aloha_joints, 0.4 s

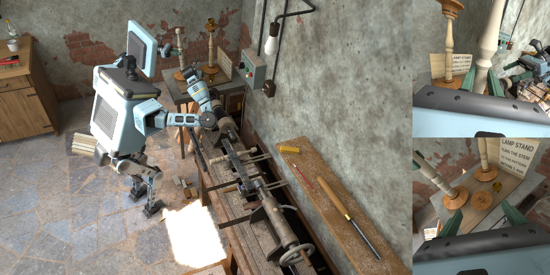R joints 112 52 -47 128 80 -81 37, 480 -158 1203, 64 47 -60, 59 -81 0, 88. L joints 98 45 -49 122 64 -32 25, 521 54 1255, 54 -84 3, -84 -54 -2, 27. Torso joints 416. Base. Camera -635 -1521 2450, 46 52 -72, 75 -67 -1
[1.705, 0.790, -0.849, 2.130, 1.110, -0.566, 0.438, 0.25, 1.950, 0.912, -0.818, 2.225, 1.395, -1.422, 0.653, 0.80, 0.416, 0.000, 0.000, 0.000]

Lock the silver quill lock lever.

[1.739, 0.776, -0.868, 2.110, 1.140, -0.598, 0.421, 0.00, 1.961, 0.741, -0.871, 2.233, 1.271, -1.400, 0.741, 0.51, 0.416, 0.000, 0.000, 0.000]
